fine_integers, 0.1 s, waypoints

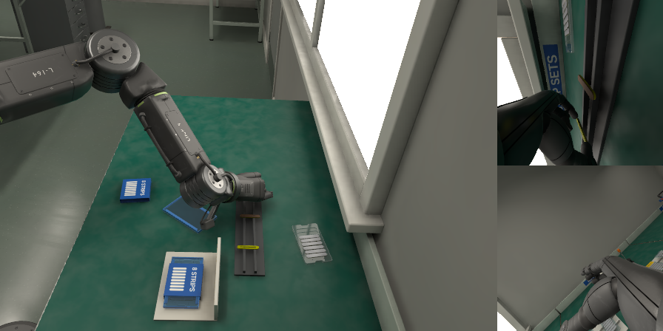R 486 -30 322, -15 98 -10, 98 16 8, 81, tips 13 -10 103, 18 89 104, 3 90 105, -11 90 102, -24 88 86. L 194 739 16, -62 44 -65, -58 -82 0, 25, tips 13 -13 91, 13 -65 91, 5 -36 59, -8 -33 52, -18 -33 47. Base. Camera 740 303 630, -63 49 -61, 58 81 5
48610,-2968,32152,-11155,-14135,-11050,8060,1252,-1035,10329,1775,8898,10427,330,8962,10528,-1055,8989,10218,-2362,8785,8575,19446,73866,1553,-25185,7957,11621,2475,1291,-1350,9058,1322,-6524,9140,525,-3646,5857,-806,-3340,5248,-1797,-3300,4725,0,0,0

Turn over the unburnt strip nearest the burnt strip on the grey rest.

48556,-3010,32171,-11143,-14136,-11066,8060,1252,-1034,10330,1776,8898,10428,330,8961,10529,-1056,8989,10218,-2362,8785,8576,19474,73822,2039,-26259,8297,9898,2196,1309,-1545,9049,1319,-6282,9120,523,-3640,5859,-811,-3345,5217,-1777,-3294,4718,-57,8,0
